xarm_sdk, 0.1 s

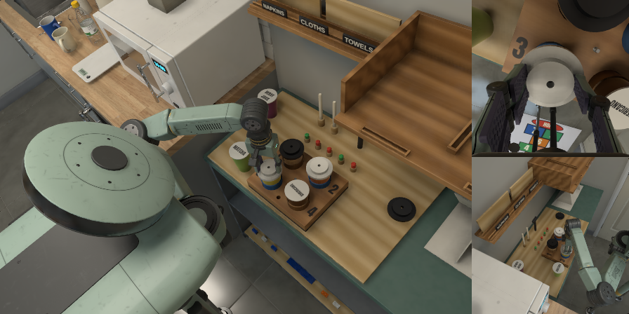R 525 83 145, 1 0 -100, 44 -90 0, 53. Base. Camera 153 -484 1128, 27 55 -79, 72 -66 -21
arm.set_servo_cartesian([525.3, 82.9, 145.2, 179.7, -0.3, 25.9])
arm.set_gripper_position(375)
base.move(0.0, 0.0, 0.0)

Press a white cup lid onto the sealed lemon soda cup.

arm.set_servo_cartesian([526.0, 83.5, 130.2, 180.0, 0.0, 25.4])
arm.set_gripper_position(307)
